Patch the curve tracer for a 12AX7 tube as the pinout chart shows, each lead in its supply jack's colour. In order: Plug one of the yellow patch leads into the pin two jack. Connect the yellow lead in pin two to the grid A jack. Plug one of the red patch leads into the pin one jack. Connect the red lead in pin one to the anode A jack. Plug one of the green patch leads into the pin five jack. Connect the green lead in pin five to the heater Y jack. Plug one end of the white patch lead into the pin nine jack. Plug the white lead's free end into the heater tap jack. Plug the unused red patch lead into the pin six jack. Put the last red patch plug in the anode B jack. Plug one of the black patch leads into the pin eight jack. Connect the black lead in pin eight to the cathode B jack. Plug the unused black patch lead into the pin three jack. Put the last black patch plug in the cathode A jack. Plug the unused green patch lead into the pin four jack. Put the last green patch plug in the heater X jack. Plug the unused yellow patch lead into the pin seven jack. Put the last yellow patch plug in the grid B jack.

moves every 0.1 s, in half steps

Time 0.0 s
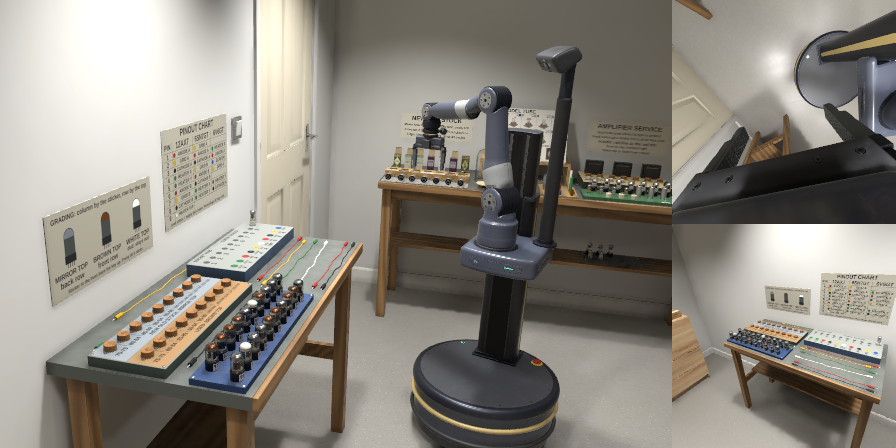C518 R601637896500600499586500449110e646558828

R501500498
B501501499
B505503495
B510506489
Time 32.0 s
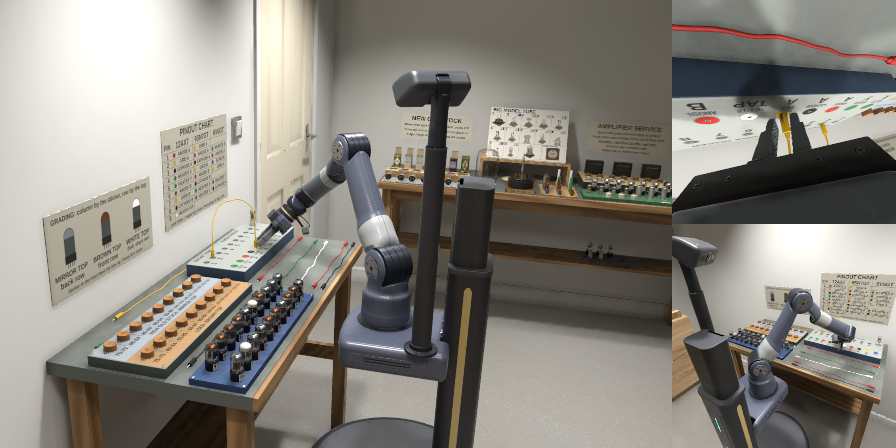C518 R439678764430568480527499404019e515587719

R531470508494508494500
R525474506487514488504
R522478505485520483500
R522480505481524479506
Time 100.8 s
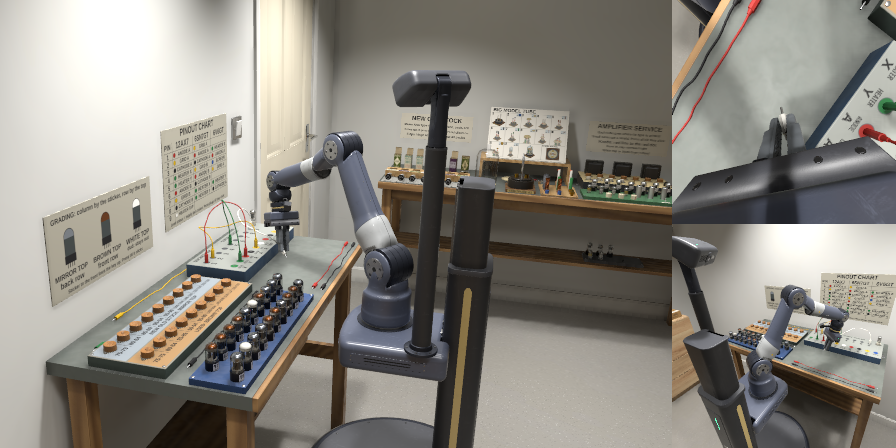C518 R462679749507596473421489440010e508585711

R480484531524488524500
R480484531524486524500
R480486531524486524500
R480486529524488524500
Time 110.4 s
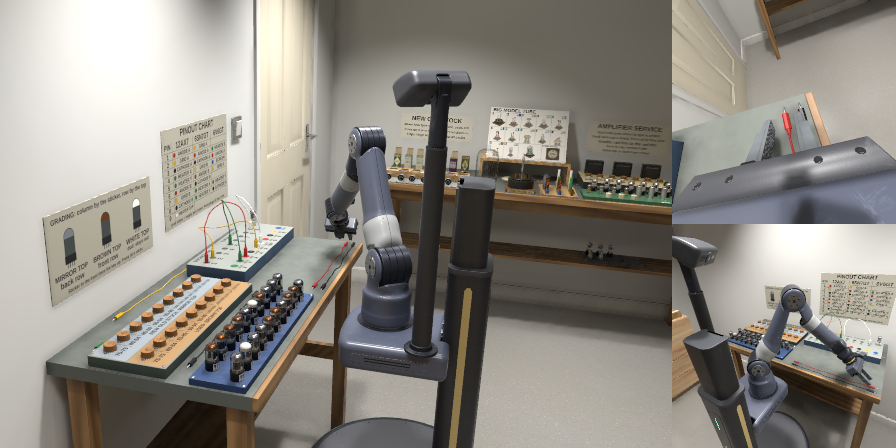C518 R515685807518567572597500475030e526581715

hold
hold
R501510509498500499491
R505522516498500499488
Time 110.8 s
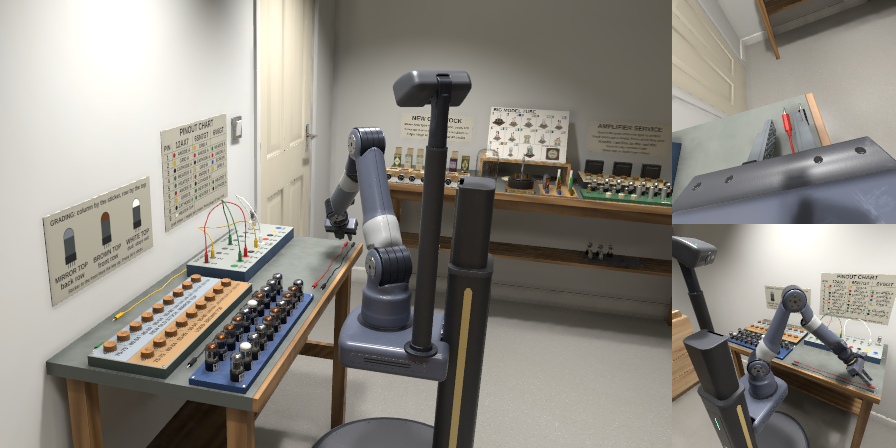C518 R516687808519567572597500475023e525582716

R505524516
R501520509
R501520503
R502516501
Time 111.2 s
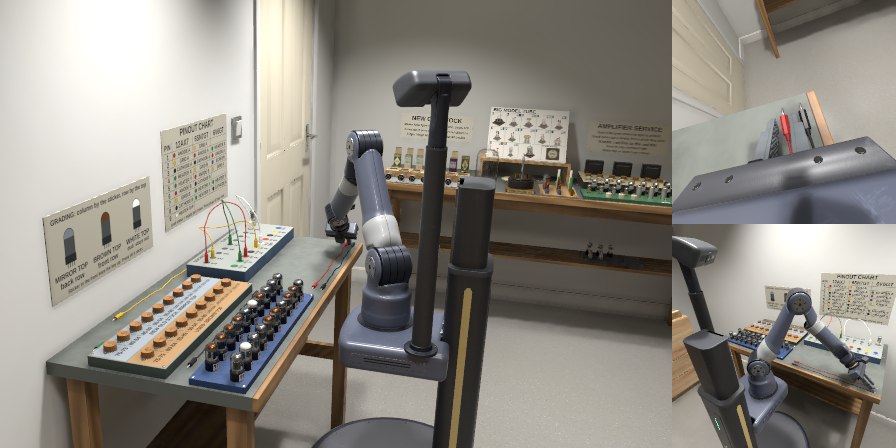C518 R516692810519567572597500475018e524585720

R501508498
hold
hold
R500502500500500500482
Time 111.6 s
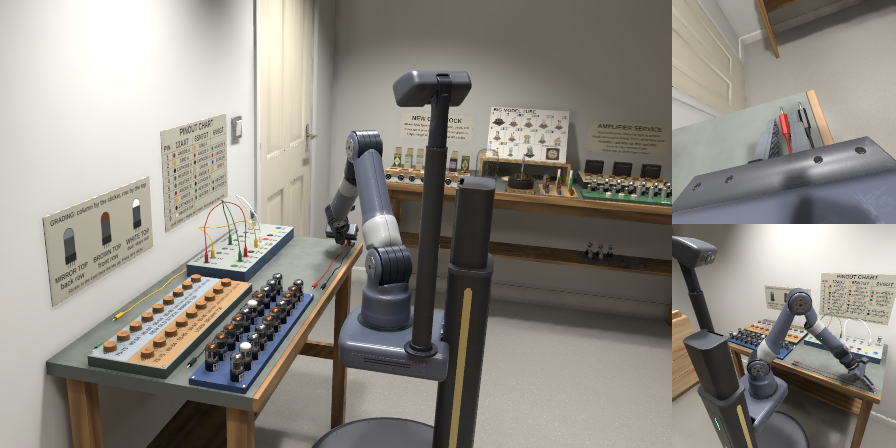C518 R516692810519567572597500475018e524585721

hold
hold
hold
hold
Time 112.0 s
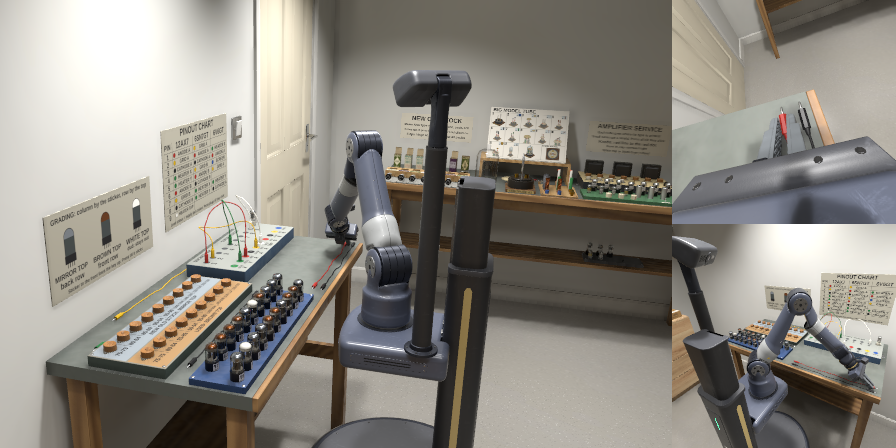C518 R516692810519567572597500475010e524585721

hold
R502488501495502503500
R502476501489506507500
R496462499484508512500
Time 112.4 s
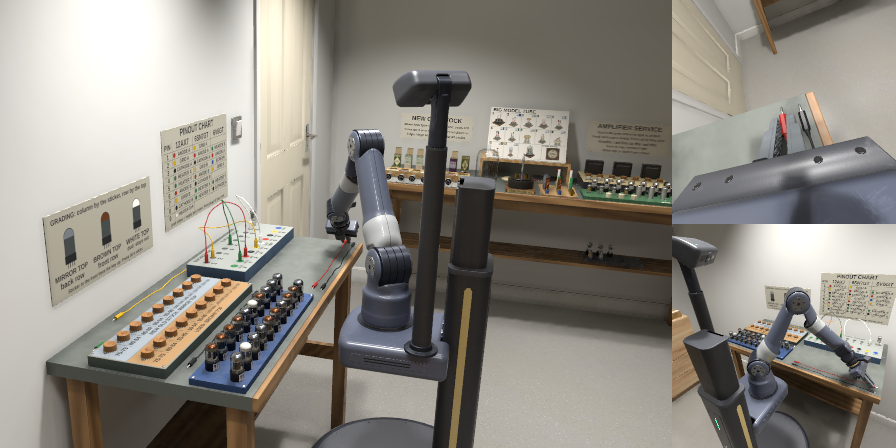C518 R516689810518572567596502472010e525584719

R486460498481508513500
R461464492476510516500
R436474482473512519500
R419482477471512520500
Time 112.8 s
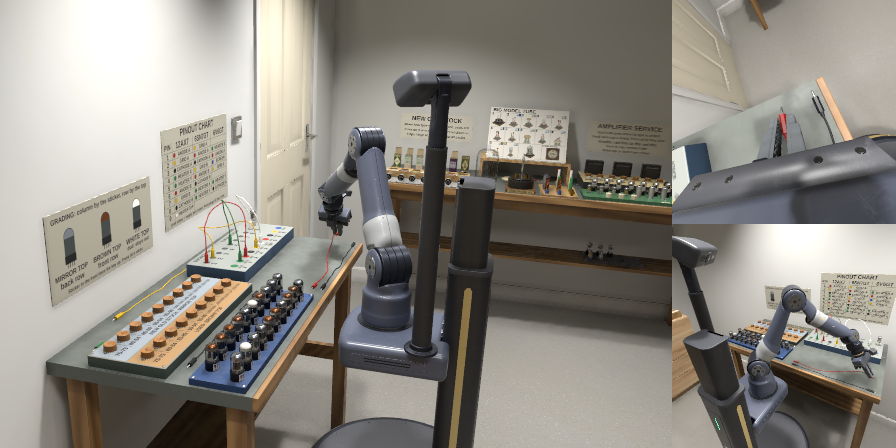C518 R506682808513585552593508464010e526582715

R415486477471510518500
R415488477473512521500
R417488476473512521500
R417488476471512520500
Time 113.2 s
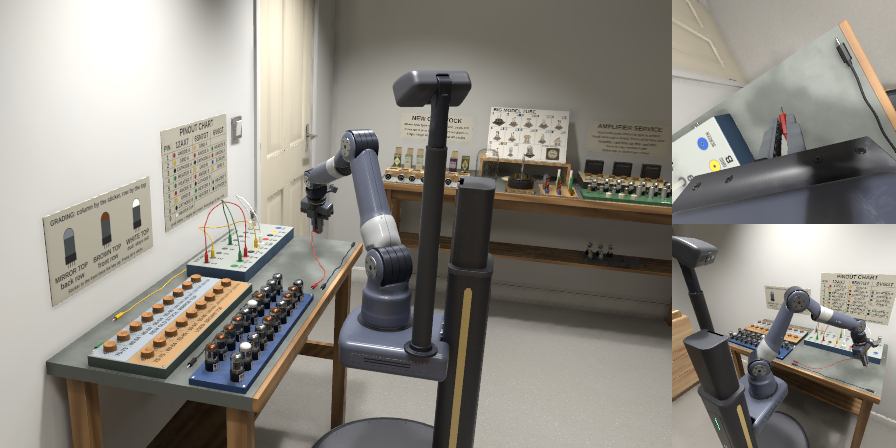C518 R487679803503595531588512454010e521584717

R417488476471512520500
R419488477473512519500
R419486479473512521500
R419488479471512520500
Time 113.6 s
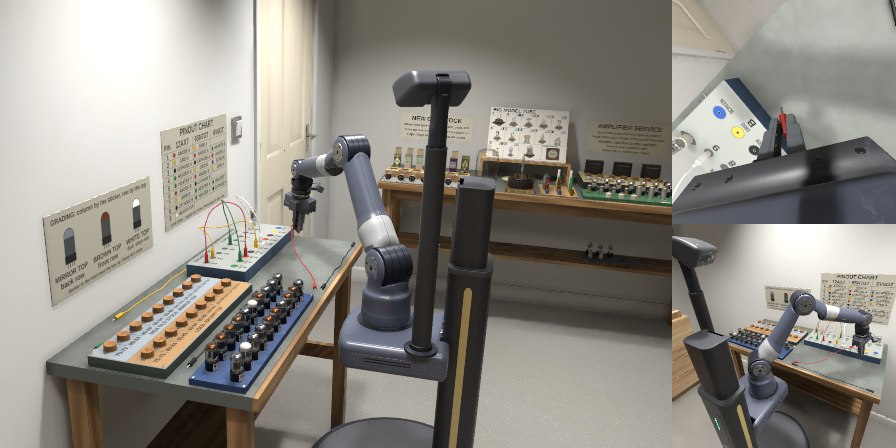C518 R469676798490599510581514443010e515589722

R421488477473512521500
R419488477473512521500
R419486477473512521500
R417486476471512520500
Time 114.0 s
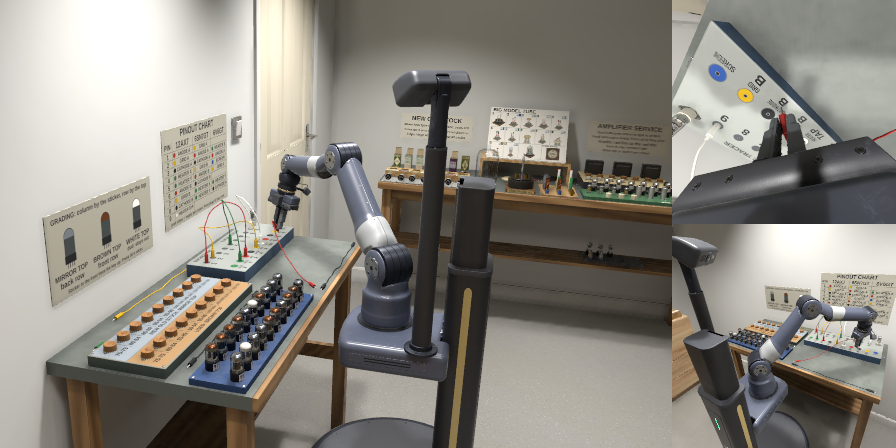C518 R450674793476597491573512433010e509596728

R417486476471512520500
R415486475473512521500
R415486475473512519500
R414486475473512519500
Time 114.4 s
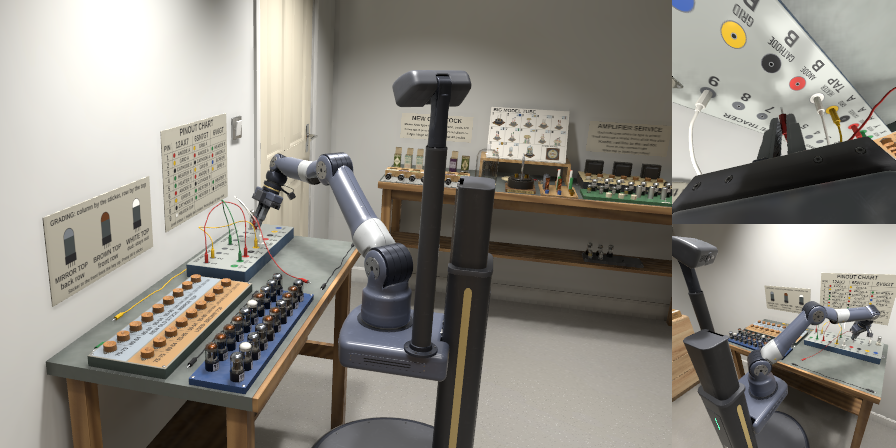C518 R431671788461588474566507425010e503605733

R417490476473512519500
R440502479478510518500
R460516481480508517500
R477520486484508512500
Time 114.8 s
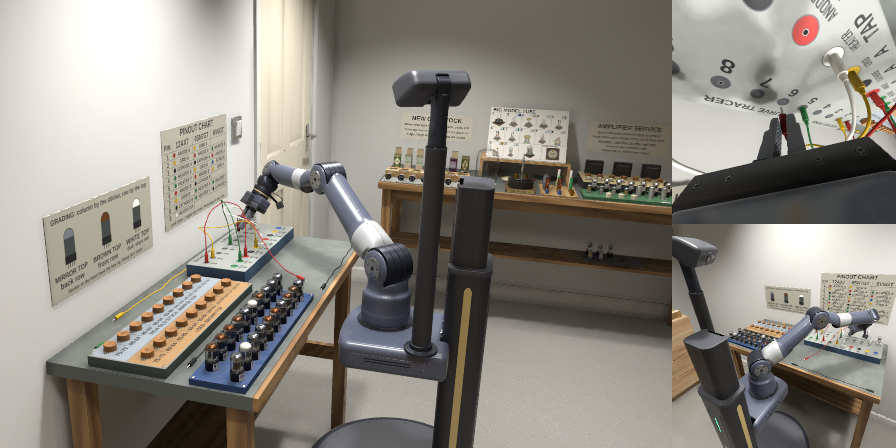C518 R419672783449577463560501420010e498614737

R488518490489506507500
R495510494494502505500
hold
hold
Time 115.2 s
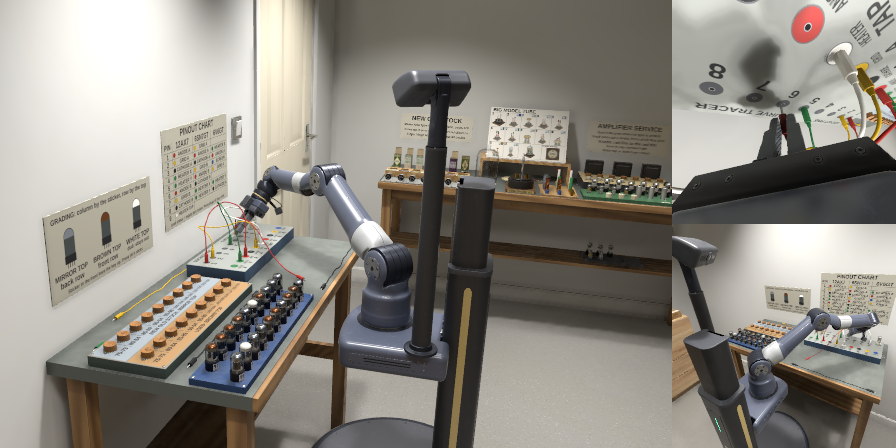C518 R418674783446575461558499419010e498615738

hold
hold
hold
hold
R501500496
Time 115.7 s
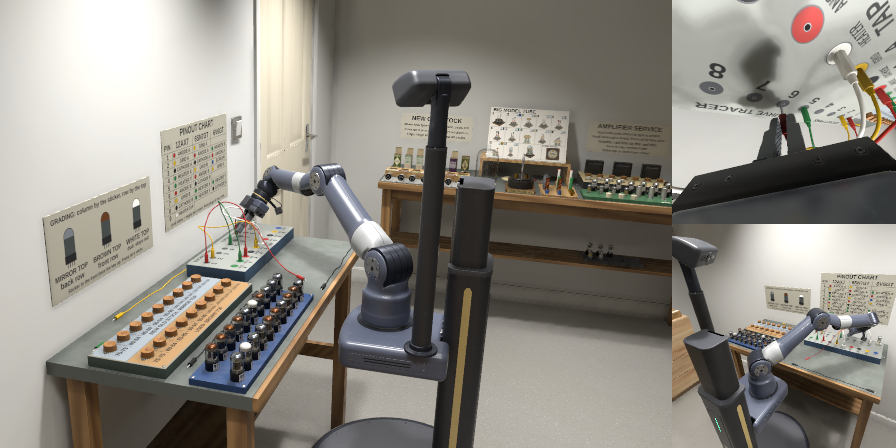C518 R418674783446575461558500419010e498615738

R500500492501500503500
R499502489501500504500
R500504492
R501508496
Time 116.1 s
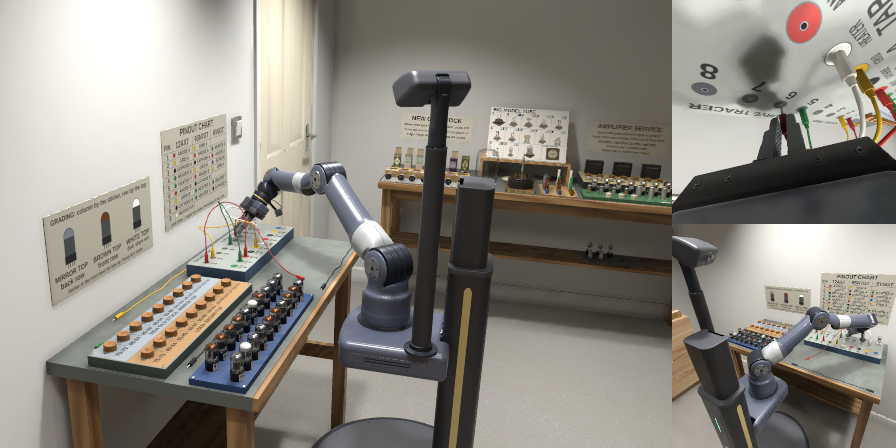C518 R418675781445574461558501419010e498614737

R503510499
R503510499
R503510499
R503512499
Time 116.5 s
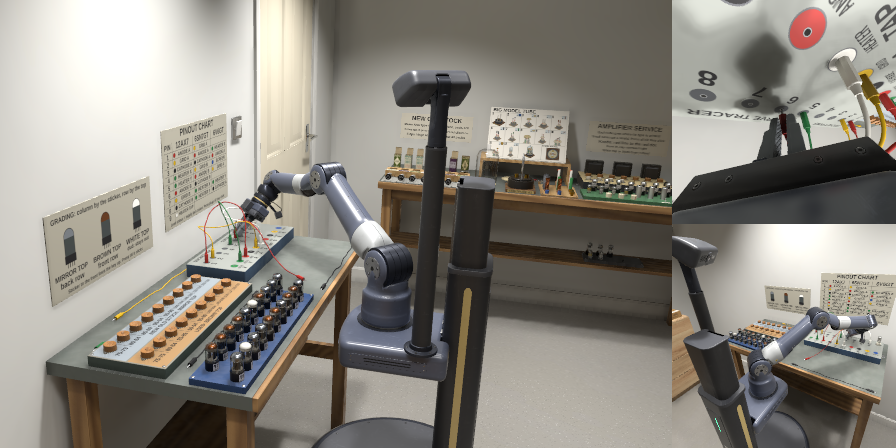C518 R418677781444573461558501419010e498614737

R503512499
R503514499
R503516499
R503518499
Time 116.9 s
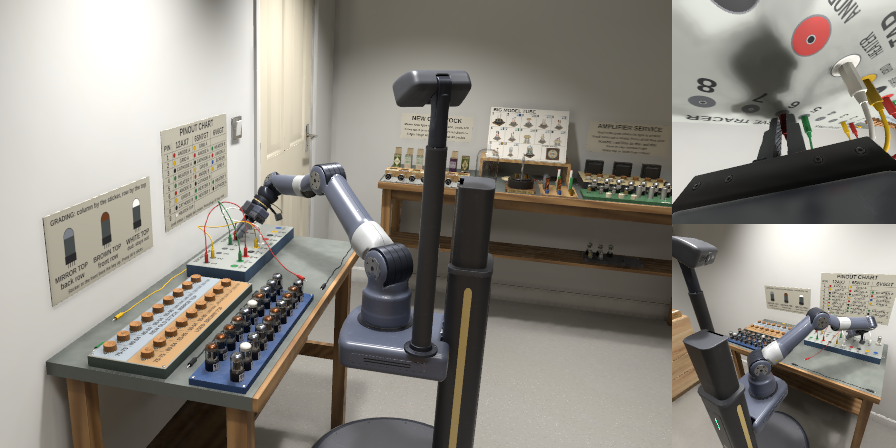C518 R418679781444573461558501419010e498615738

R503518499
R503520497
R503526497
R501530496
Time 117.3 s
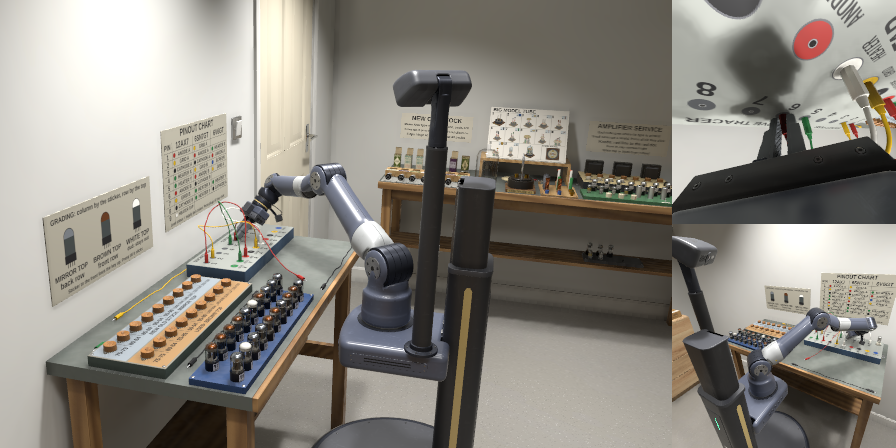C518 R418680781443572461558502419010e498615738

R501536496
R501500498501500496500
hold
hold
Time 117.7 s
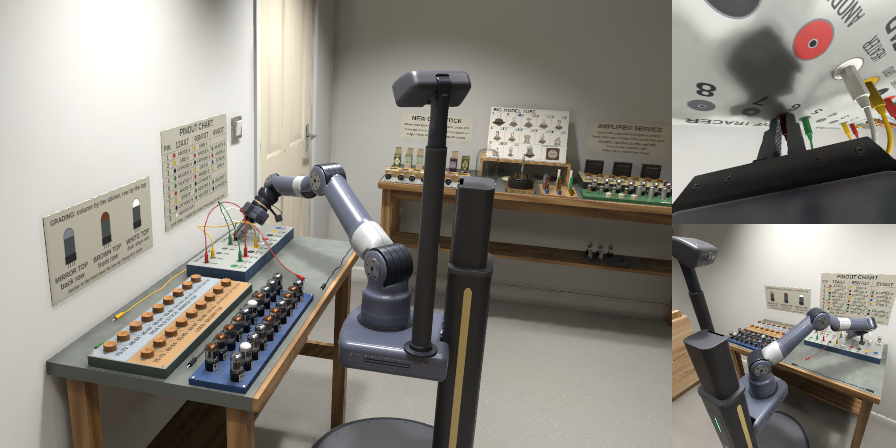C518 R417680781444573461558501419010e498615738

hold
hold
hold
R503500499501500498500
hold
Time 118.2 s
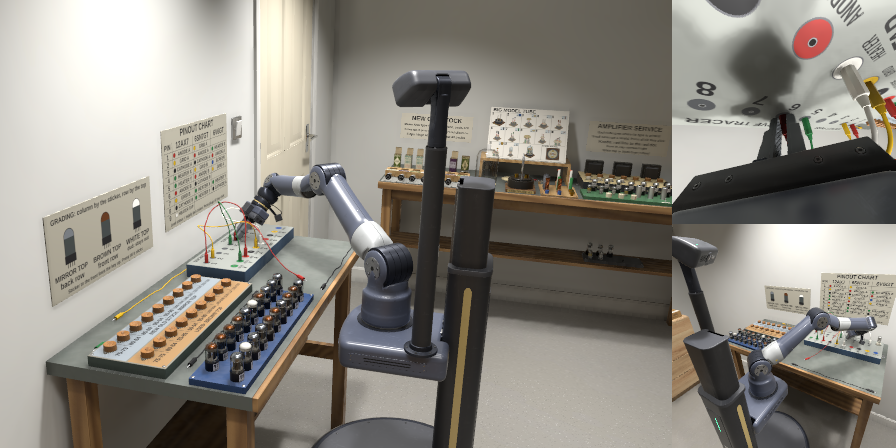C518 R417680781444573461558501419010e498615738

hold
hold
R503500497501500498510
R503500497501500498509
R501496498500500500500
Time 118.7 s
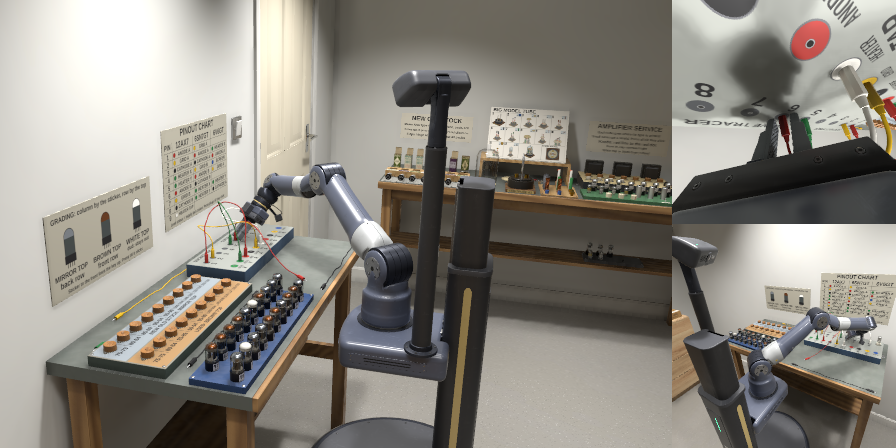C518 R418680781445574461558501419019e498614737

hold
R504496501
R514484509
R524468516501500498500
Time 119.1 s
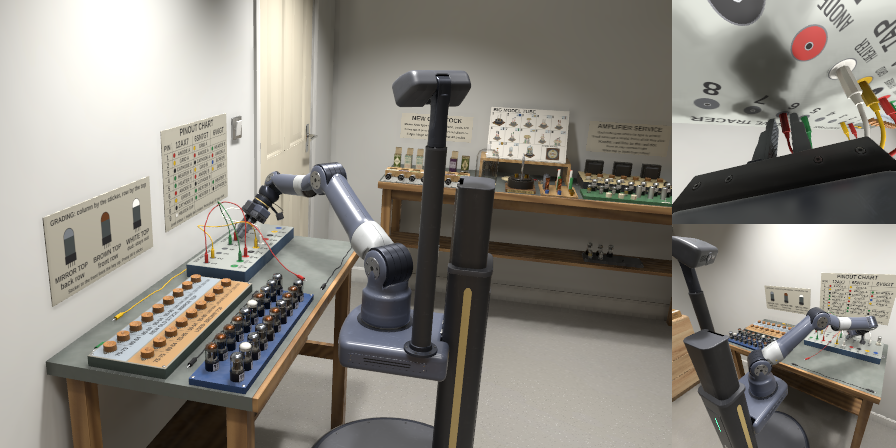C518 R419678782445574461558501419019e498614738

R530458518499506489503
R533454521498514480505
R535454522498518474500
R537454522496520472503
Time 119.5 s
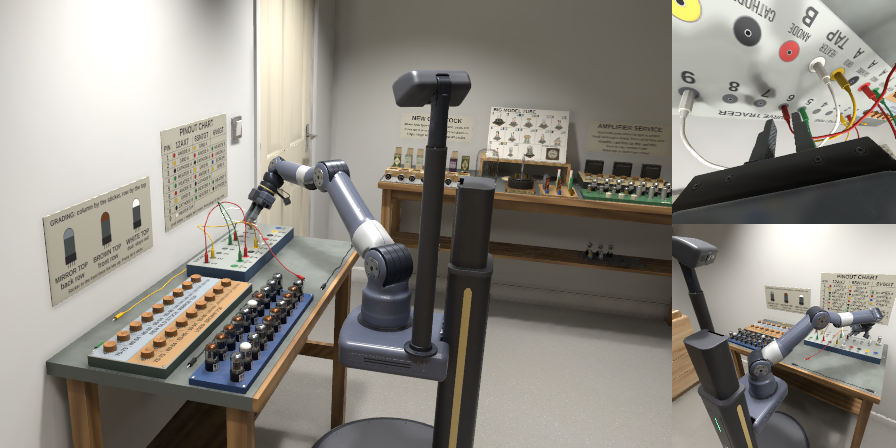C518 R427668787453581465549491413027e501612738

R536456520497520470500
R536458513498520468500
R538466499496520467500
R541474483496522467500
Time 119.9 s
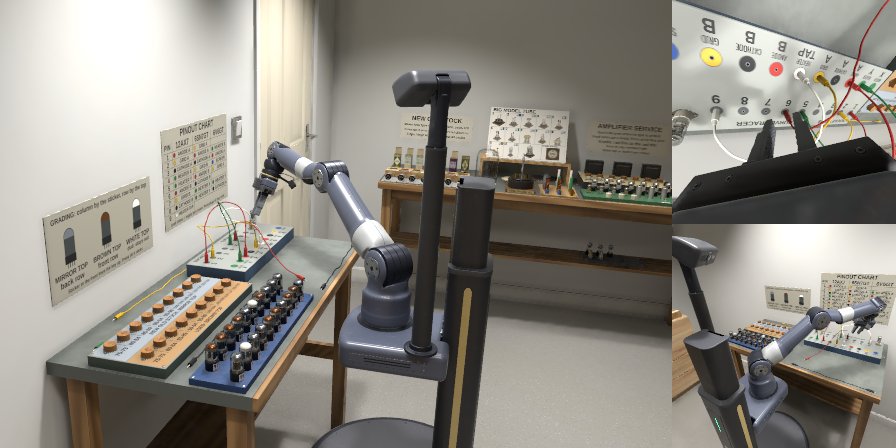C518 R435660789469590469530478407027e500613738

R545484464498522468500
R547496445497520470503
R549504431497520470500
R549508425496520467500
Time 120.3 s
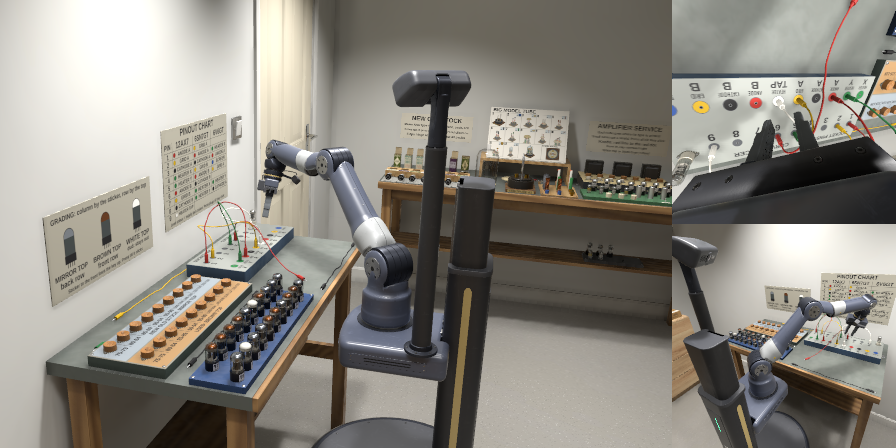C518 R445660777486595470509471405030e503600728

R549508423496520467500
R546510426498520468500
R546508426498520468500
R546508426496520467500
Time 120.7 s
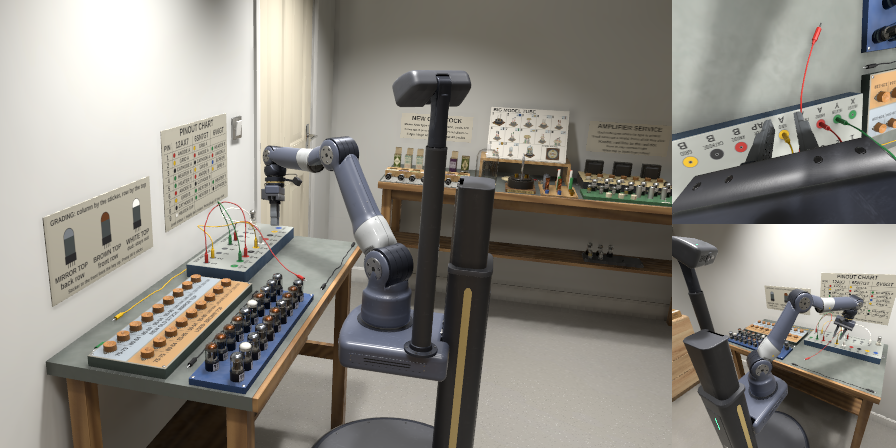C518 R455662761505595469486470406030e506590718

R547508425496522467500
R547508425495522469500
R547510425495520469500
R546510426498520468500
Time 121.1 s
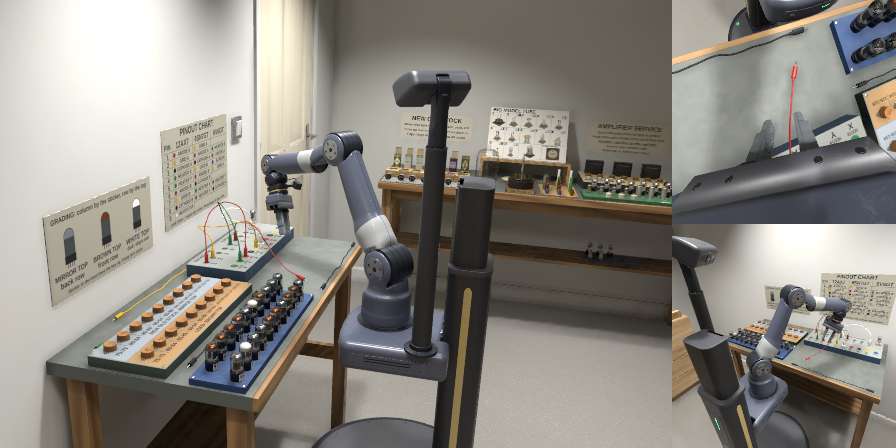C518 R465665744522591464464473411030e508585710

R544514428498520468500
R542518434495520469500
R535526442495522469500
R527534454495522469500
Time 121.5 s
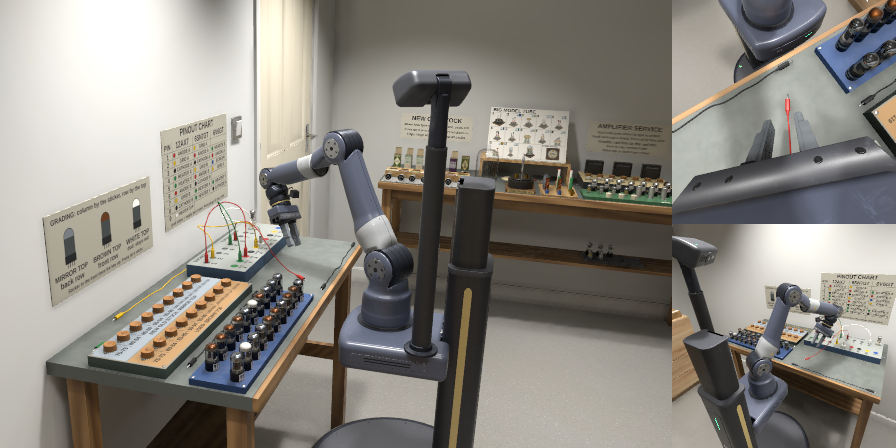C518 R473670730537582457445482419030e508583705

R522544465496520467500
R517550474498520468500
R512548481498518474500
R510544482496516478500
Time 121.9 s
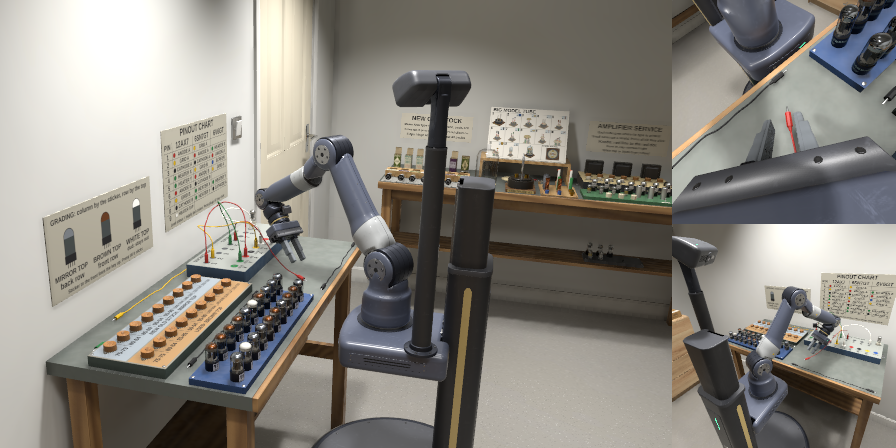C518 R476680725547572449431494428030e501588710

R509534486497514482500
R505524491498510487500
R504512495500504494500
hold
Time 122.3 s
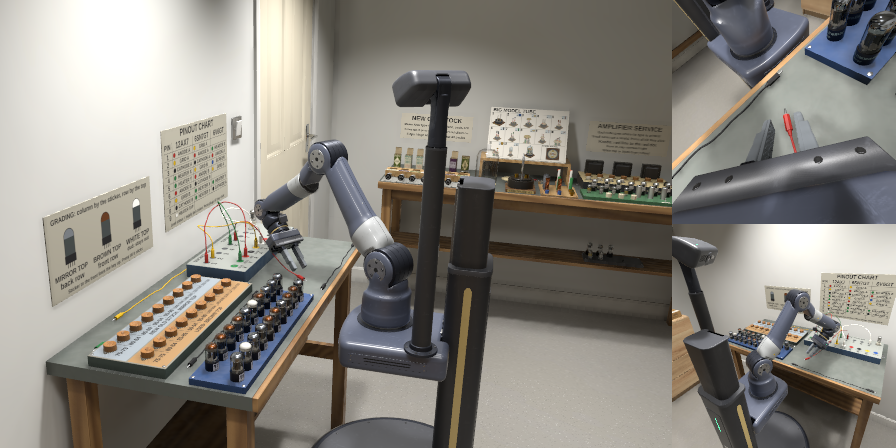C518 R477685723550567445426500432030e497592713

R502500501500500500500
hold
R501500498500500500491
R505510491
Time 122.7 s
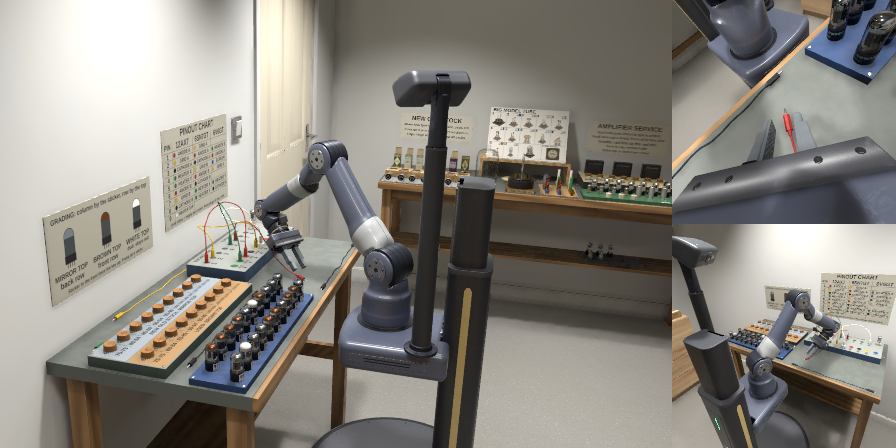C518 R477685723550567445426500432023e497593713

R511520487502500501490
R510522488
R506520494
R503518497
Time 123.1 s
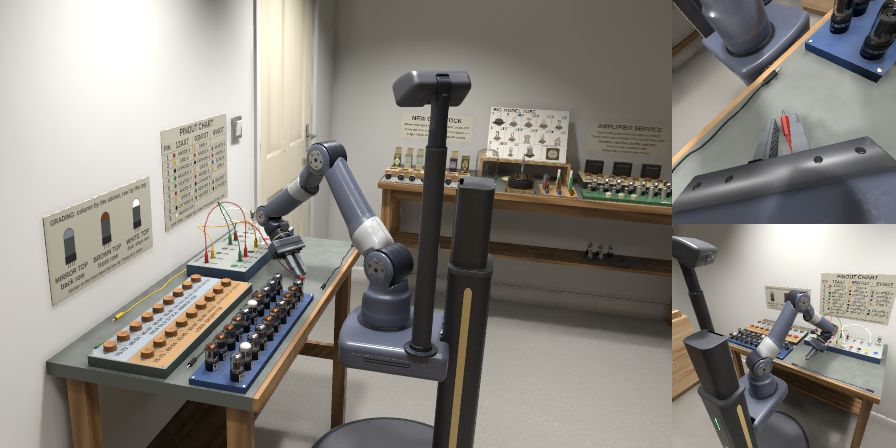C518 R479690721550567446426500432018e497593713

R501516498
R501510498
hold
R502502501500502500482
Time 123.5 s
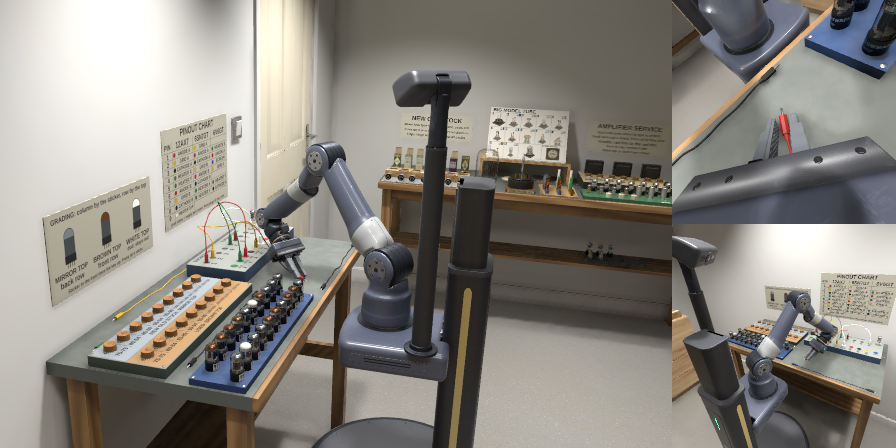C518 R479692721550567445426500432018e496594714

hold
hold
hold
hold
hold
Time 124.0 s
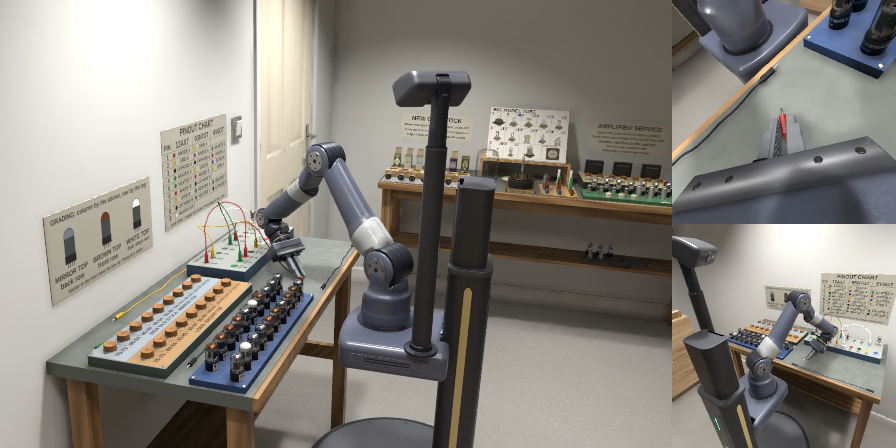C518 R479692721550567445426500433010e496594714

R503486499506498506500
R502472501513498511500
R498460508518500516500
R492458518519500519500
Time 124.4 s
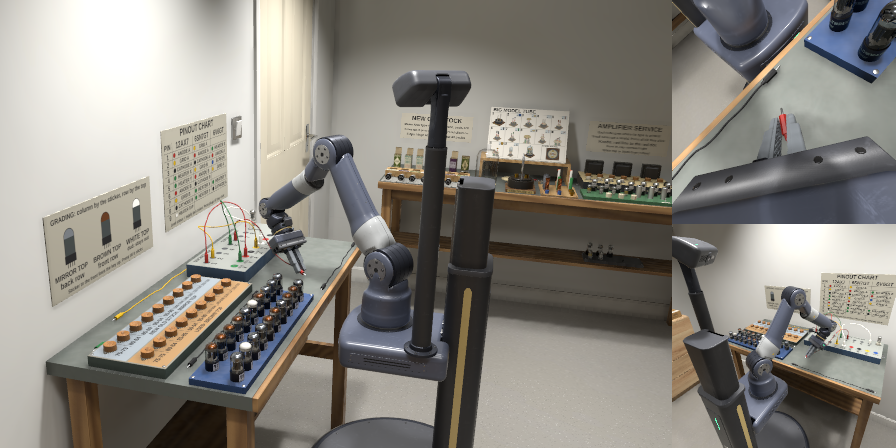C518 R478686722543577452426500433010e501588709

R482464538522498524500
R472474556525498527500
R467480565527498527500
R466484567528498525500
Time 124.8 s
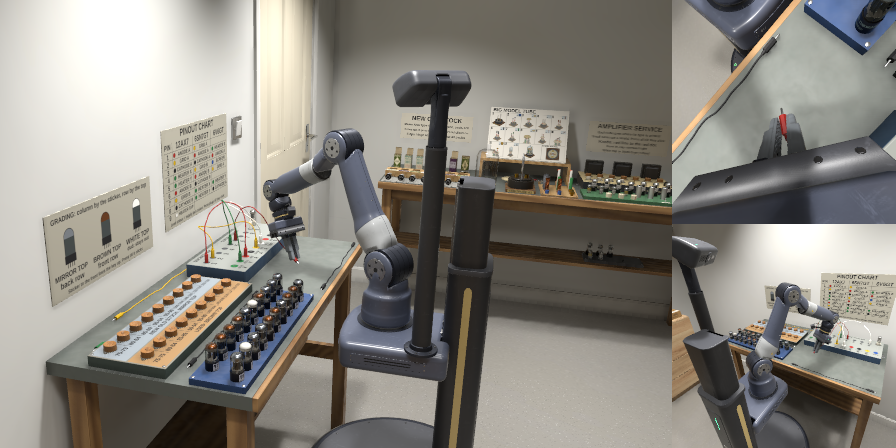C518 R472680734527591469427499431010e508583705

R467484565528498525500
R467484565529498528500
R467482565529498528500
R467482565527500527500
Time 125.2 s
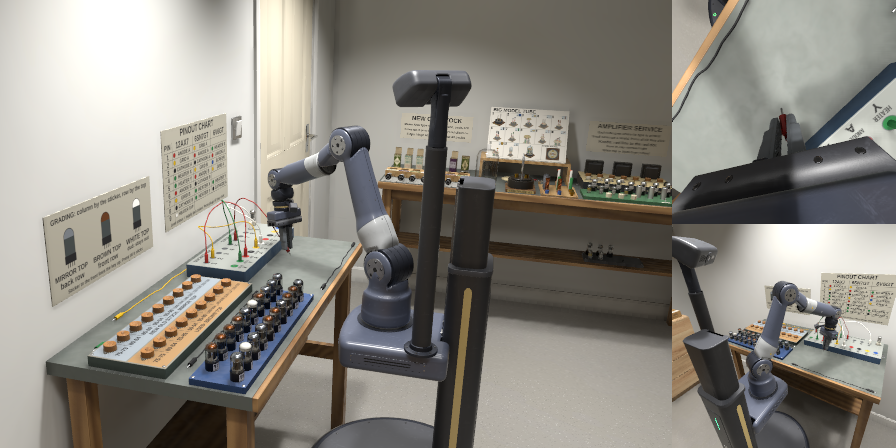C518 R465677749508599489428499430010e513580703

R468484563527500527500
R468484563529498528500
R468484563530498526500
R467482565528498525500
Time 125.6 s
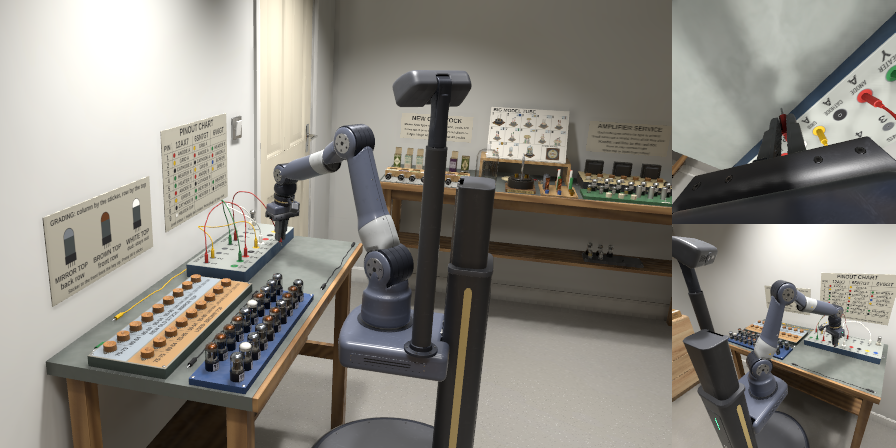C518 R457673763488599511429499429010e516579702

R467482565527498527500
R467482565527498527500
R466482567527498527500
R466486563525500527500
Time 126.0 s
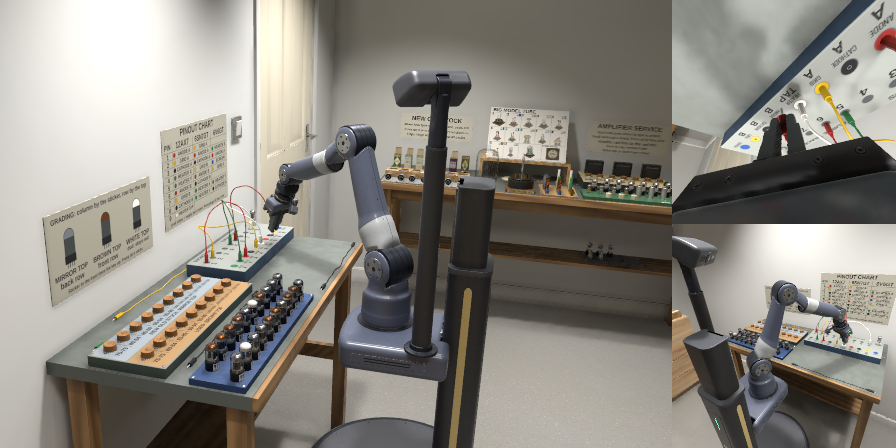C518 R449670778468590529430499428010e517579703

R469498553524500524500
R475512538521498519500
R482520524516498516500
R487522515511500512500
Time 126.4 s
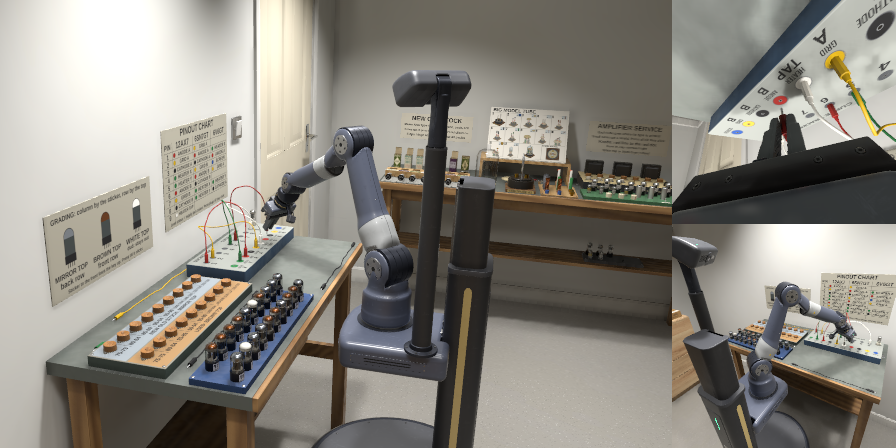C518 R444673786456580541431500428010e516580706

R494514506506500506500
hold
hold
hold
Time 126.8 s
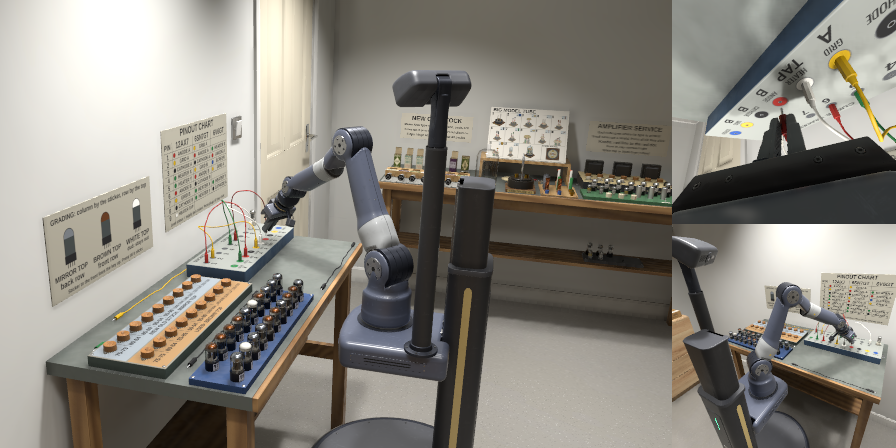C518 R444674786455578543431500428010e515581707

hold
R500502500
R500506500
R501510498
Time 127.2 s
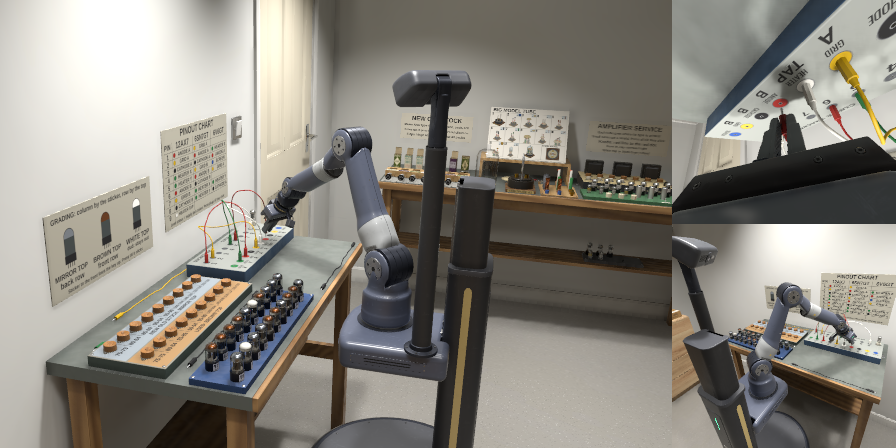C518 R444675786455579543431500428010e515581708

R501510498499500502500
R500510500
R502510501
R503510499
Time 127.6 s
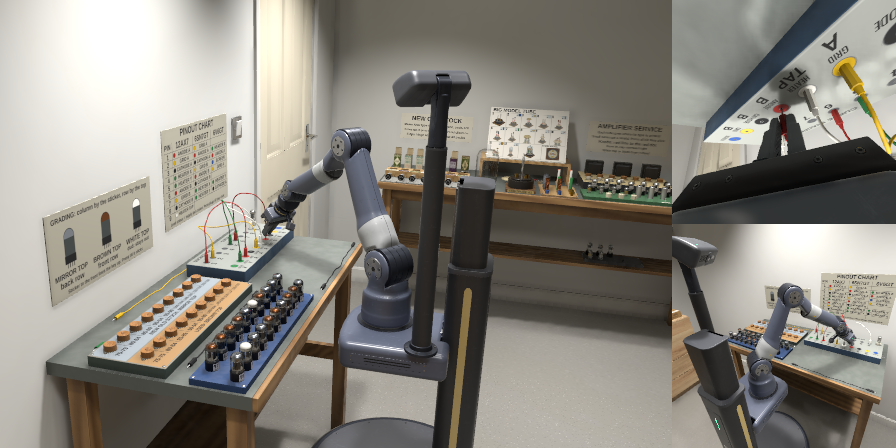C518 R443677786454578543431499428010e514582709

R503510499
R503516499
R503518497
R503516497
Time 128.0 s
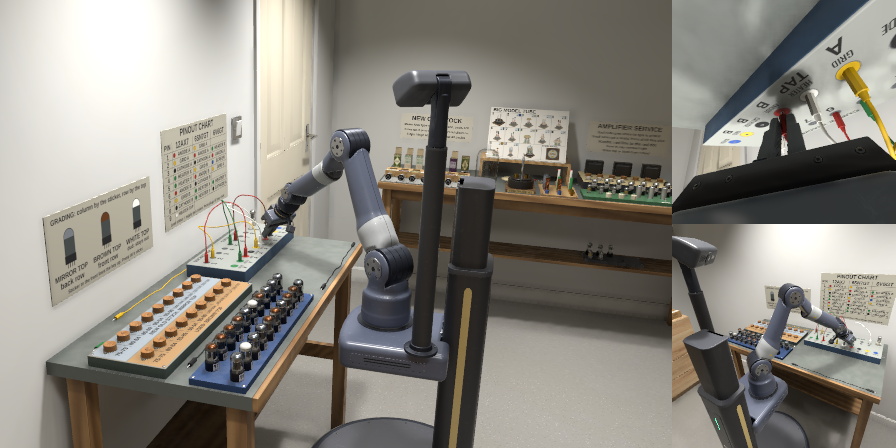C518 R443679787454577543431499428010e513583709

R503516497
R503520497497500497500
R503524497
R503526497
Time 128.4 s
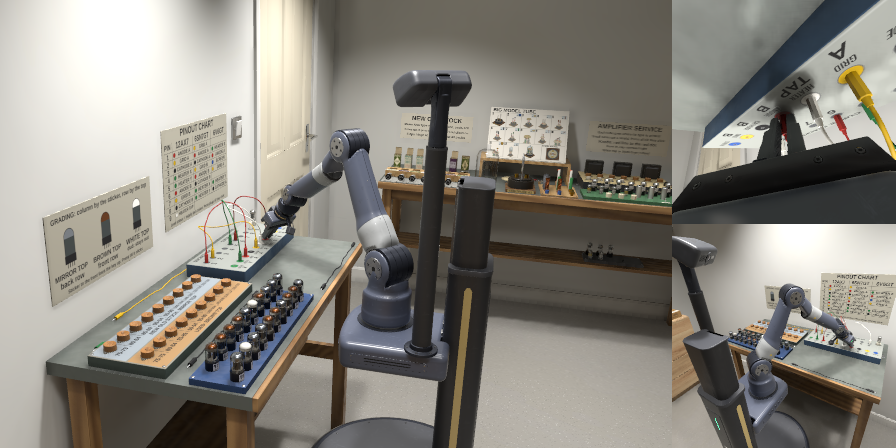C518 R443680787454577544431499428010e513583710

R503526497
R503530497
R503534497
R500502500498500499500
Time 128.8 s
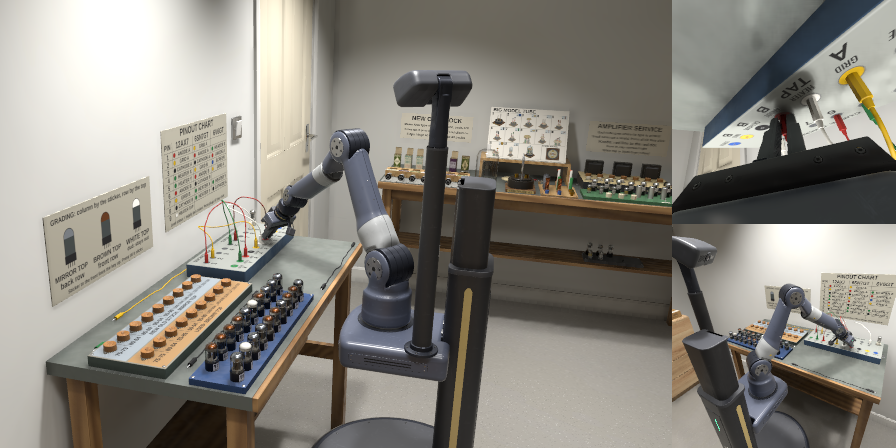C518 R443680787453576544431499428010e513583710

R501502498497500497500
hold
hold
hold
hold
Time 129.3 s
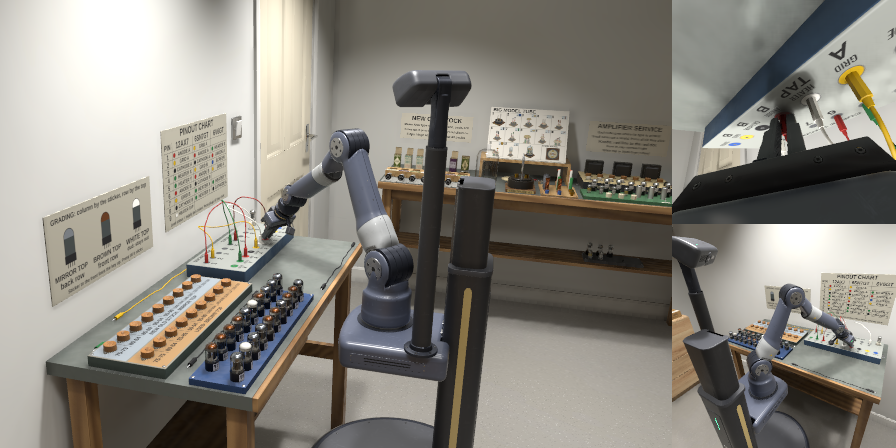C518 R443680787454577544431500428010e513583710

R503502497497500497500
hold
hold
R503502497498500499510
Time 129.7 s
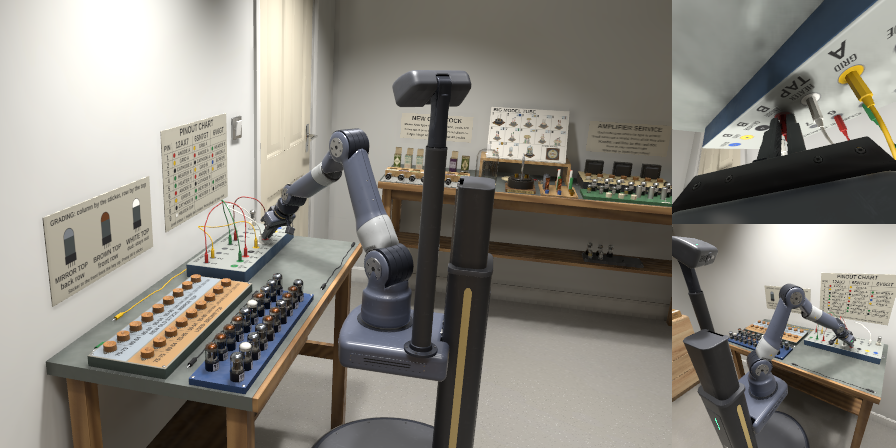C518 R443680787454578543431499428011e513583710

R503502497498500499509
hold
hold
R503496497
